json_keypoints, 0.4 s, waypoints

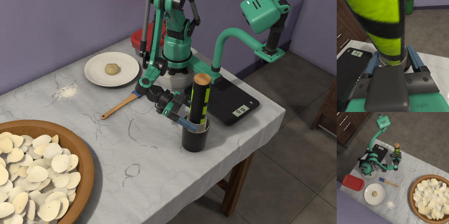R 177 274 111, -40 85 -34, 91 42 0, 59. Camera 714 710 850, -48 -50 -72, -74 67 4
{"arm": {"points": [224.1, 171.3, 151.5, 140.7, 256.9, 110.6, 212.4, 290.2, 110.5]}}

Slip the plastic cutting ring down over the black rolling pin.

{"arm": {"points": [226.2, 168.4, 153.1, 137.7, 251.7, 112.1, 219.6, 289.8, 112.1]}}
